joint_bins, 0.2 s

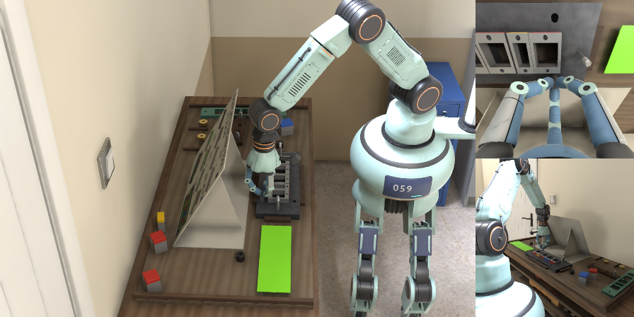R joints 60 32 100 8 42 -35, 248 -448 70, 1 -3 -100, 87 -50 2, 5, tips 0 -10 146, 8 5 146, -10 6 146. Torso joints 287. Base. Camera 1689 -372 1165, -82 -8 -56, -8 100 -3

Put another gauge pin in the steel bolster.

128 129 128 128 126 128 0 128 128 128 128 128 128 128 128 128 128 128 128 128
